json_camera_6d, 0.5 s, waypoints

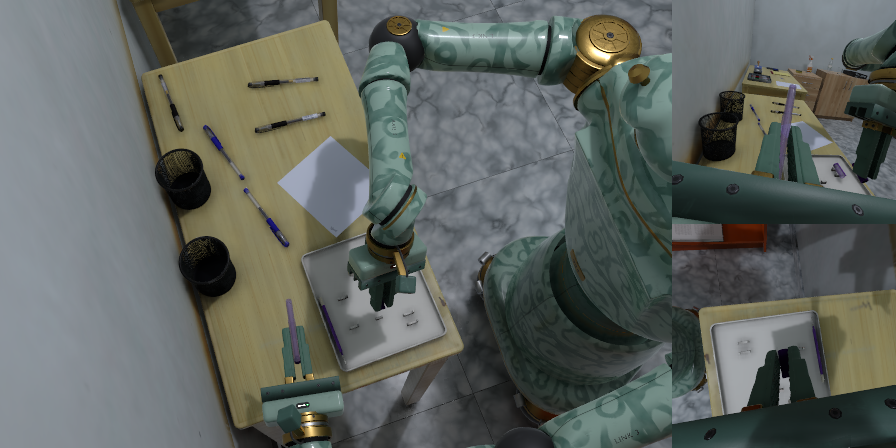R 74 123 1059, -3 72 69, -90 28 -34, 11. L -62 166 972, -16 -89 44, 99 -14 7, 10. Base. Camera 1160, -3 -38 -92
{"right": {"position": [0.074, 0.123, 1.059], "rotation": [0.434, 0.633, -0.641, -0.900, 0.277, -0.335], "gripper": 0.011}, "left": {"position": [-0.062, 0.166, 0.972], "rotation": [0.005, -0.444, -0.896, 0.988, -0.139, 0.074], "gripper": 0.010}, "base": [0.000, 0.000, 0.000]}

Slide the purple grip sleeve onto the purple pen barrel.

{"right": {"position": [-0.033, 0.082, 0.948], "rotation": [0.518, 0.848, -0.114, -0.722, 0.362, -0.590], "gripper": 0.000}, "left": {"position": [-0.062, 0.166, 0.972], "rotation": [0.005, -0.444, -0.896, 0.987, -0.139, 0.074], "gripper": 0.000}, "base": [0.000, 0.000, 0.000]}
